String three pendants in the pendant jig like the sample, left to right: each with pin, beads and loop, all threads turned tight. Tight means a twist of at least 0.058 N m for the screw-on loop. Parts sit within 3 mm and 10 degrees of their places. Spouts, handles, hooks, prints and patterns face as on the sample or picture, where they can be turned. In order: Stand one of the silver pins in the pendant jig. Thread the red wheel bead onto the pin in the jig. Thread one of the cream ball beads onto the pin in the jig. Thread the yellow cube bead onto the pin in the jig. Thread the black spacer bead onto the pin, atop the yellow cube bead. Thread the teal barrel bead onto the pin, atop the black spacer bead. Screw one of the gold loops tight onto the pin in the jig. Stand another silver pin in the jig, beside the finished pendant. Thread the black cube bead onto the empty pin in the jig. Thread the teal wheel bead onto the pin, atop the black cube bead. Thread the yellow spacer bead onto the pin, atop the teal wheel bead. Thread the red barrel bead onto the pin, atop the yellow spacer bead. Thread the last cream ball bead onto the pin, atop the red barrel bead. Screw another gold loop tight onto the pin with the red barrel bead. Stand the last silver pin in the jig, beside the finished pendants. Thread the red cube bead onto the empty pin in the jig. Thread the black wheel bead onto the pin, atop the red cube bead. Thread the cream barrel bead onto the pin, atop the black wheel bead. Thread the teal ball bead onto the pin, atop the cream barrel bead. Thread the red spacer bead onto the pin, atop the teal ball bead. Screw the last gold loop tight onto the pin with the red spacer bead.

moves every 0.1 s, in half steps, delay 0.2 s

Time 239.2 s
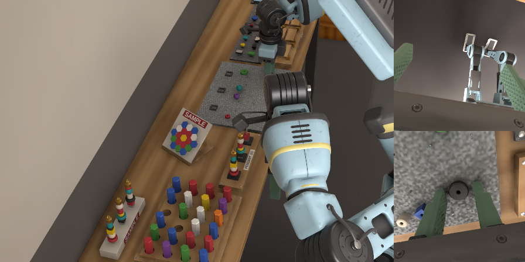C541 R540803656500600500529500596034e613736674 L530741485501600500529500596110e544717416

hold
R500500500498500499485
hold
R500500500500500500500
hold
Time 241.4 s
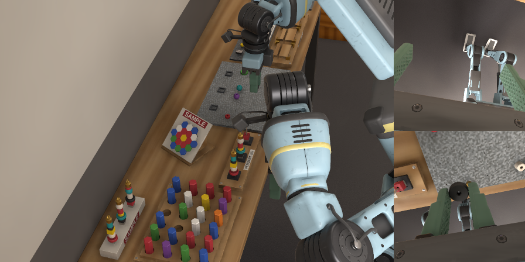C541 R525778608500600500529500596024e584723655 L530741485501600500529500596110e544717416

R473498415
R483510442
R491518470
R497514491
R499504497
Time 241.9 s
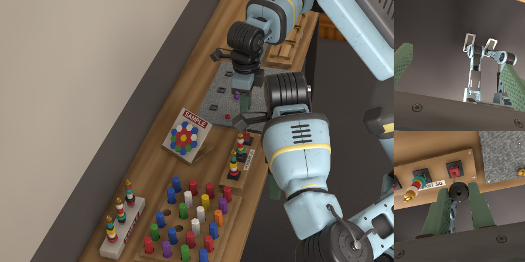C541 R517777584500600500529500596024e570722639 L530741485501600500529500596110e544717416

hold
hold
R507510498
R511522497
R509524499
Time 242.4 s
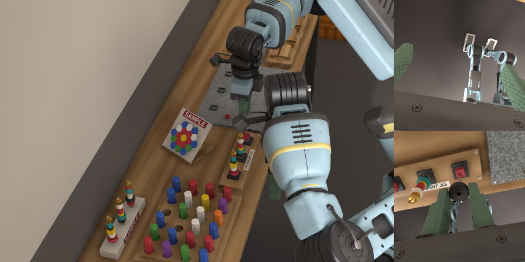C541 R517778583499600500529500596024e569723638 L530741485501600500529500596110e544717416

R504522499
R500524500e498504499
R498532499
R498542499
R500552500
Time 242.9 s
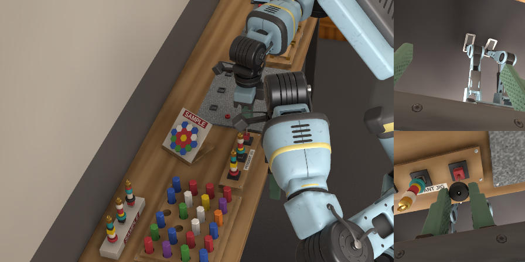C541 R518785582499600500529500596024e569725639 L530741485501600500529500596110e544717416

R500544500
R500528500
R500512500
R500504500
hold
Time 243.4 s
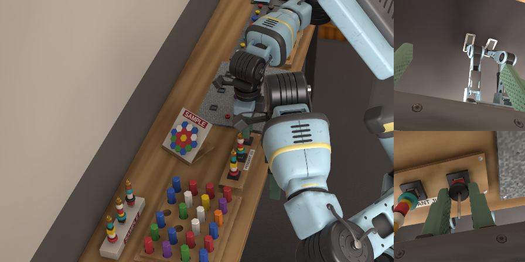C541 R518796582499600500529500596024e569731639 L530741485501600500529500596110e544717416

hold
R500500500500500500510
R500500500500500500507
hold
hold
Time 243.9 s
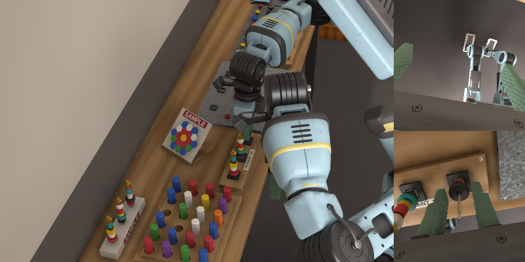C541 R518796582499600500529500596032e569731639 L530741485501600500529500596110e544717416

R500496500
R500486500
R500470500
R500448500
R501432503
R505436512501504498500
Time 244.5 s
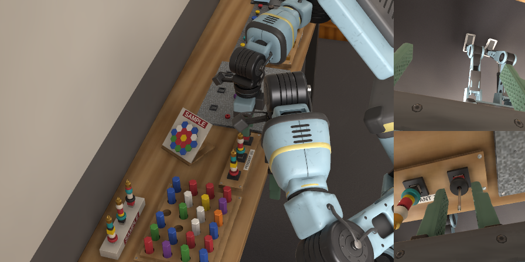C541 R518791582499600500529500596031e569729639 L530741485501600500529500596110e544717416

R510454526501510498492
R521474553500526500500e533482540
R531492579500540500500e552488561
R537506594500550500500e560500568
R537514598500554500500e566506568
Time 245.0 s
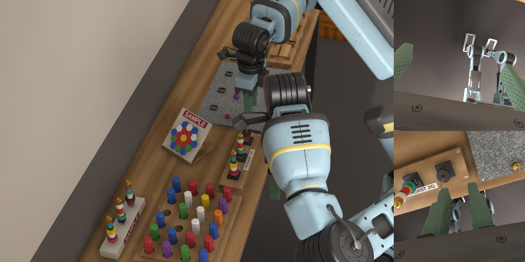C541 R522779591500600500542500591023e573722644 L530741485501600500529499596110e544717416

R537518598500554500500e568508562
R540522597501554498500e570510556
R538528596501554498500
R537534594500554500500
R531546579500550500500
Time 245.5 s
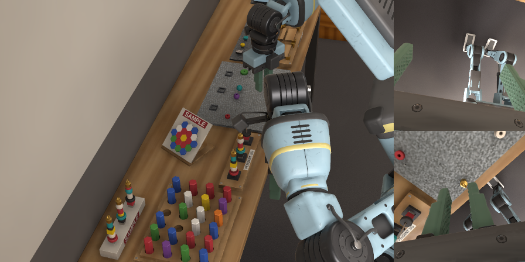C541 R533783618500600500581500558023e592724662 L530741485501600500529500596110e544717416

R524554562501544498500
R515550538501528498500
R505534516500512500500
R501518504
R500504500
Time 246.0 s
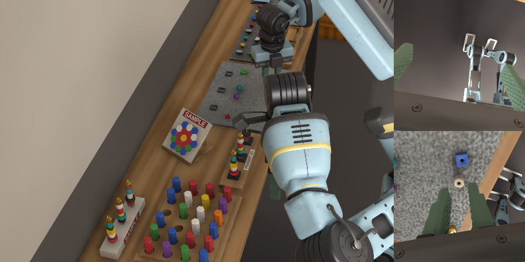C541 R539796635500600499597500524023e606730670 L530741485501600500529500596110e544717416

hold
hold
R498514499
R498528499
R498530499
R500522500e498502499
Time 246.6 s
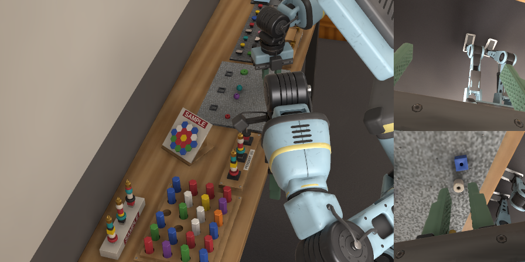C541 R539798635500600500597500523023e606732671 L530741485501600500529500596110e544717416

R500512500
hold
hold
R500500500500500500487
hold
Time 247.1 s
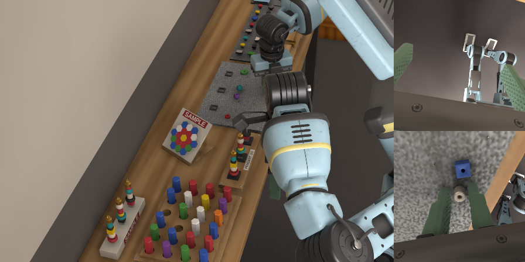C541 R539803635500600500597500523023e605733670 L530741485501600500529500596110e544717416

hold
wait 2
R502500501500500500496
hold
R500500500
hold
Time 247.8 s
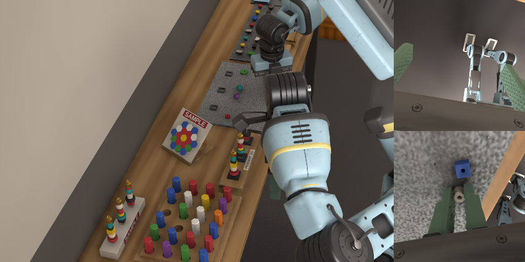C541 R539803635500600500597500523013e605733670 L530741485501600500529500596110e544717416

R500498500
R500488500
R499474496
R494454481502492501500
R485436463502480501500
R476436444500466500500
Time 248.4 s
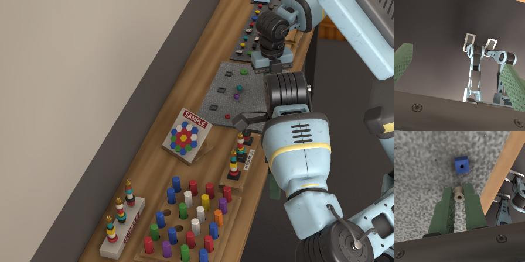C541 R539799634500600500597500524013e605732670 L530741485501600500529500596110e544717416

R469444427498454499500e446468466
R466454417500450500500
R465460415500450500500
R464464410500448500500
R464468410500448500500
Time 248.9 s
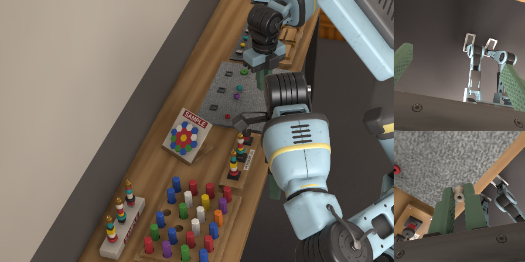C541 R531783616500600500581500558013e594725663 L530741485501600500529500596110e544717416

R464472410498448499500e440480439
R463476412498450499500e443484435
R466486417499454502500
R472498430499462502500
R481506454499476502500
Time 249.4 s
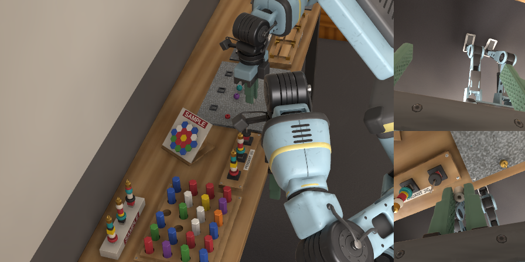C541 R521775591501600500544500590013e576720647 L530741485501600500529500596110e544717416

R492516479500490500500
R498514493
hold
hold
hold
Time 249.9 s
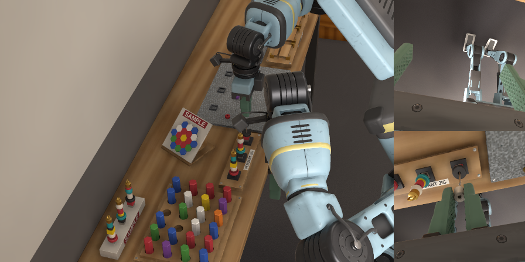C541 R517778583500600500529500596013e570722638 L530741485501600500529500596110e544717416

R500510500
R500520500
R500524500
R500520500
R500522500
R500526500
